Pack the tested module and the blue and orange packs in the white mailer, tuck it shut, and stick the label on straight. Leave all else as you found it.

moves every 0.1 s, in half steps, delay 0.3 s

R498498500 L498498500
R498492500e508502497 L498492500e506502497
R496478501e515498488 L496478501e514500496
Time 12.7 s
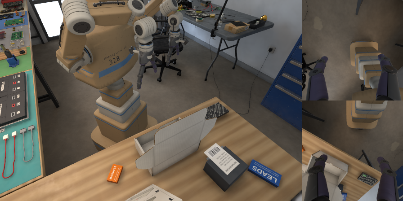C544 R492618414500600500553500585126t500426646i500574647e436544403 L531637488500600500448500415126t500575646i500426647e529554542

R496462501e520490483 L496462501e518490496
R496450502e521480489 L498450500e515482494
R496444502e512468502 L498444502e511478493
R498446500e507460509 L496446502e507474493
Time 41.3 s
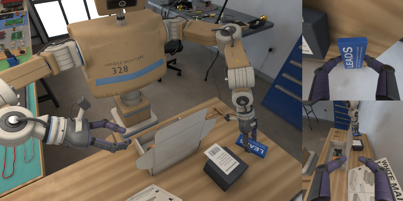C544 R476594317580554526541481411029t500477646i500523646e381569337 L597654344535589471564500577050t500535646i500468647e575574415

hold
hold
hold
hold
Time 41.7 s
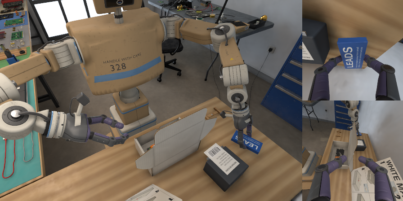C544 R475595319580554526541482411030t500477646i500523646e379569341 L595656347535589471564500577050t500535646i500468647e572574419

hold
hold
hold
L492496519506508501500
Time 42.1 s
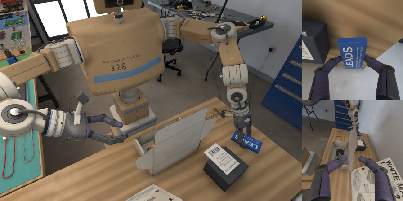C544 R475594320580554526541481411030t500477646i500523646e378569341 L595655348535589471564500577050t500535646i500468647e572574419

L485496538515520504500
L471492560525536509500
L453488577534550514500
L436478581535562518500
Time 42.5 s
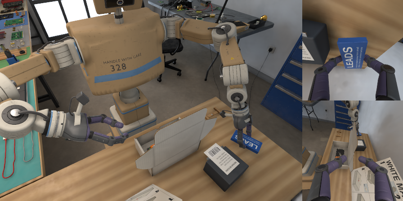C544 R475594320580554526541482411030t500477646i500523646e378569341 L594655349534590472566499575050t500535646i500468647e573573420

L421470577531568518500
L411464564525570519500
L402462551521572522500e495466509
L392462536513574525500e490468503
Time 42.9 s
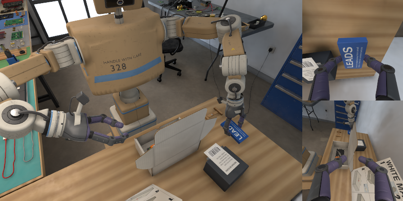C544 R475594320580554526541482411030t500477646i500523646e378570341 L585653363518597482588492547050t500535646i500468647e578567426

L388464524503576526500
L388472508493578525500
L390482492485578524500
L396496477479574523500
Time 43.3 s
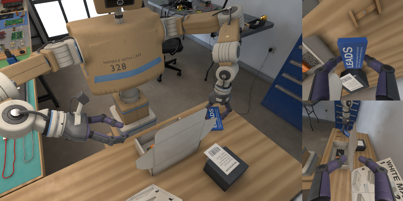C544 R475594320580554526541482411030t500477646i500523646e378569341 L567647373500600491600500503050t500535646i500468647e579560430

L401508464470570520500
L414520457468562516500
L430526455467550512500
L451524462473536509500e487528477
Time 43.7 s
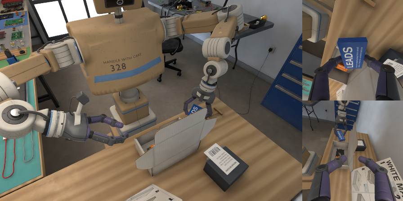C544 R475594320580554526541482411030t500477646i500523646e379569341 L540642372476597490580514442050t500535646i500468647e578560429

L466518472481522506500
L480510484488512504500
L491504493492506501500
hold
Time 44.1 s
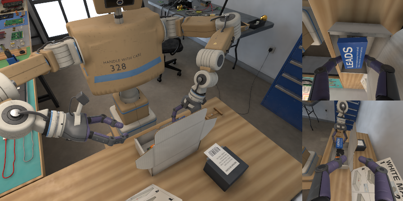C544 R475594320580554526541482411030t500477646i500523646e379569341 L526647364464591482554506416050t500535646i500468647e575566424

hold
hold
L498504498
L495516495500498502500
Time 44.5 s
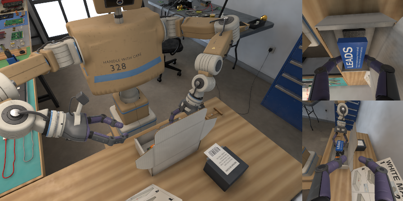C544 R475594320580554526541482411030t500477646i500523646e378569341 L522649360460589479546500411050t500535646i500468647e575568422

L495536495
L498552496
L500558498
L500560502
